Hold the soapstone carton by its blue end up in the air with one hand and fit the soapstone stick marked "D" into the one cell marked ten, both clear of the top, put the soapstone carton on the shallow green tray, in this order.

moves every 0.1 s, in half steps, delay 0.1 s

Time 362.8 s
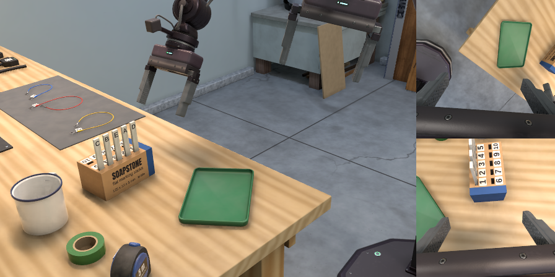C528 R469605484462581456425500566110e533511571 L543571439475597505405474516110e632474420

R478530482481502516500 L488518529504482509500
R485520487487502513500 L492512520504488507500
R492510493 L497506513503494503500
R500500498497500503500 L501502506500498502500
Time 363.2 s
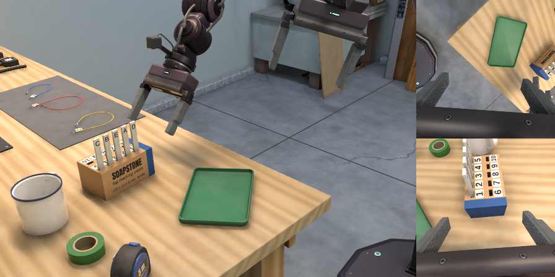C528 R464612480453571448426500567110e532522571 L539575445469595505405468504110e629478420

hold
R504498501
hold
hold
L504498499
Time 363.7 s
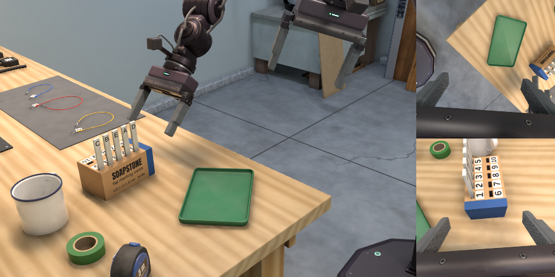C528 R464612480453571447426500567110e532522571 L539575445468595504405468504110e629478420

R505496503 L506498499
R507494503
hold
hold
R502500500500500500488
